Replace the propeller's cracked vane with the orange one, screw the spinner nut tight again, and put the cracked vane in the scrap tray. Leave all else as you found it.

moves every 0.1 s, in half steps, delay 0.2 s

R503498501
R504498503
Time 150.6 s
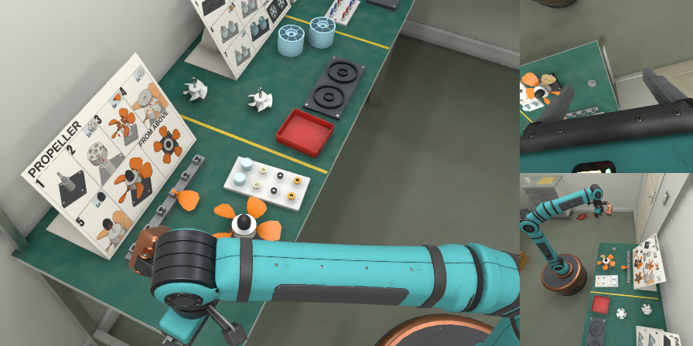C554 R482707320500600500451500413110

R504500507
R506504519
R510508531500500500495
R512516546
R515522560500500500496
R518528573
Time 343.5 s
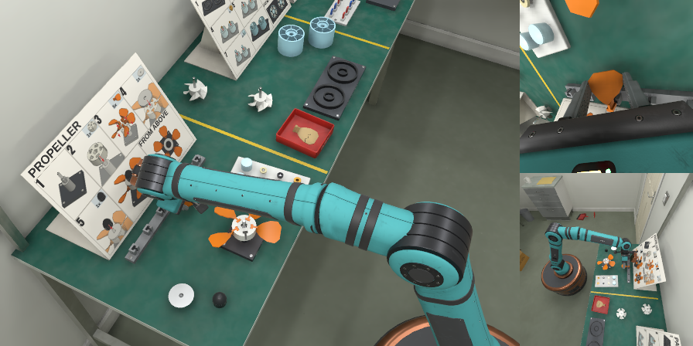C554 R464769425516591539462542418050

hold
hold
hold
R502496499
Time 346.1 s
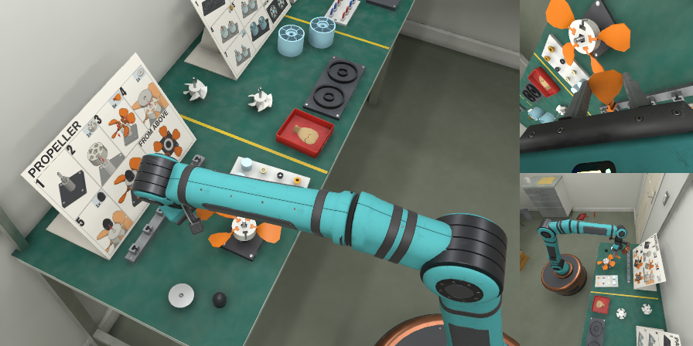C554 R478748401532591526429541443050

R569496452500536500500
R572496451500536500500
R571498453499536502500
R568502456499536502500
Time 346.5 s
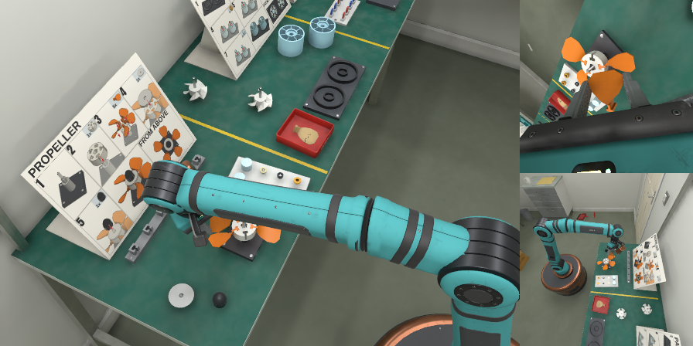C554 R487747393537591519419541459050

R562506458498534499500
R549514466500526500500
R537524473500520500500
R522534485
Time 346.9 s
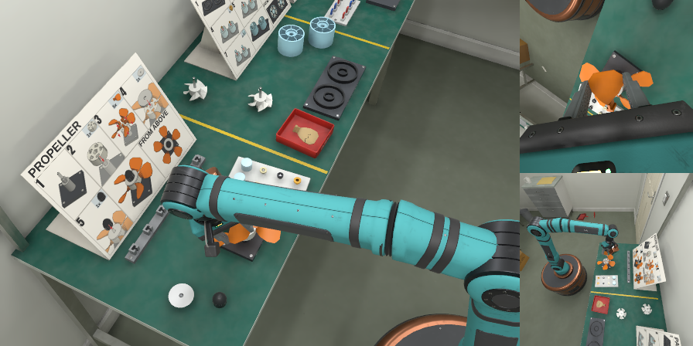C554 R497748386539591512412541475050

R514538491
R507538497
R502534498
R502524500
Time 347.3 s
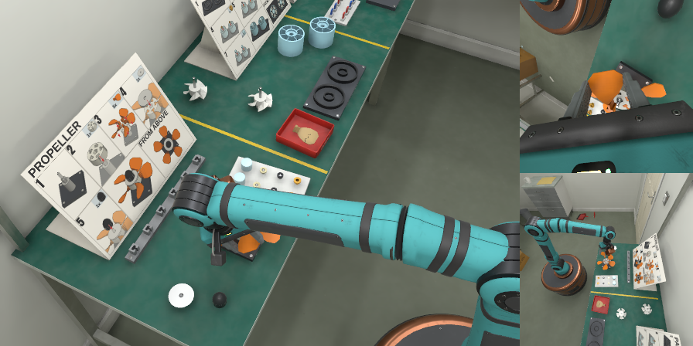C554 R502752382540591508410541483050

R502516500
R502508502
hold
hold
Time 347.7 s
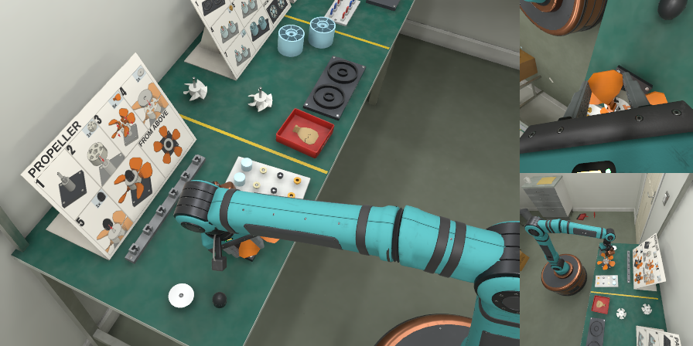C554 R502757382540591508410541483050

hold
hold
R502498500
hold
R502500502
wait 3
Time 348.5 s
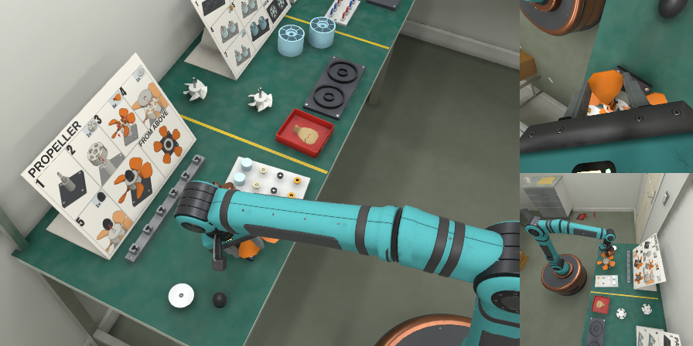C554 R502758383540591508410541483050

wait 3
R500500500
hold
R500502500
hold
hold
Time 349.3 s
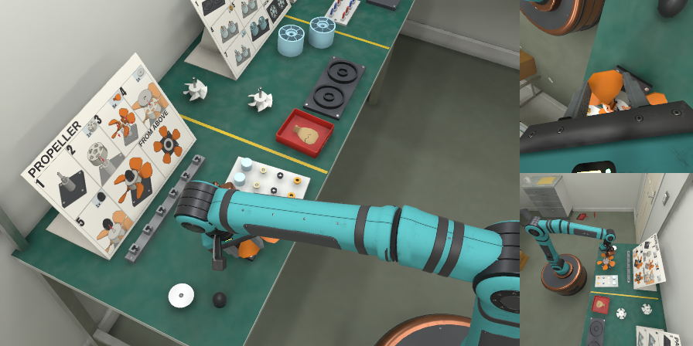C554 R502758383540591508410541483050

R500500498
hold
hold
hold
R502498500
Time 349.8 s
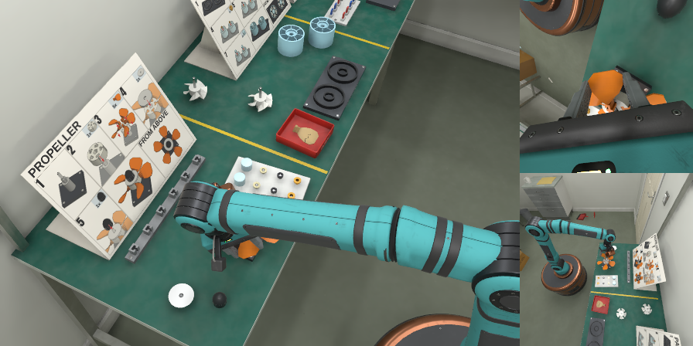C554 R501759383540591508410541483050

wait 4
R502498500
R502500500
hold
hold
R502500500
R504502501
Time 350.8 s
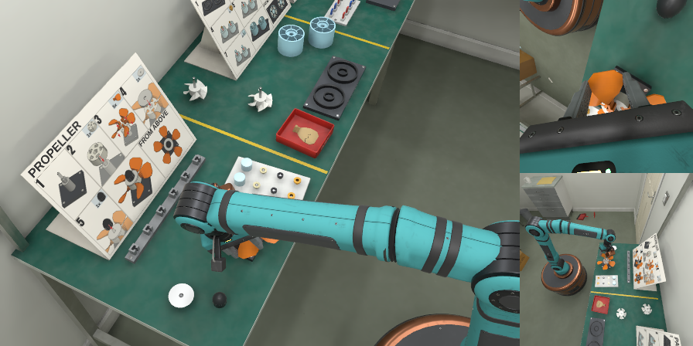C554 R501759383540591508410541483050

R504502501498500500500
hold
R502500500
hold
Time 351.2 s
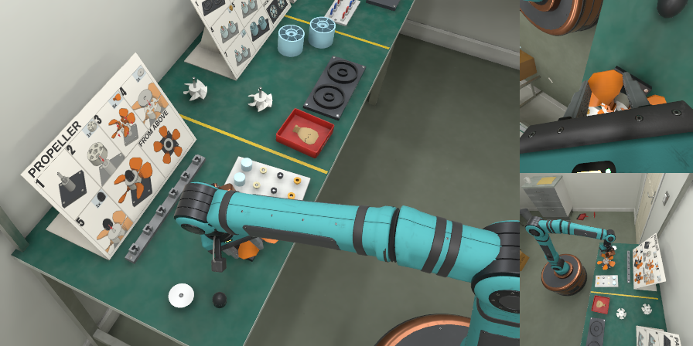C554 R502760383540591508410541483051

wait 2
R502498498498500500500
R502498498494502499500
R502496498
R502496498494502499500
hold
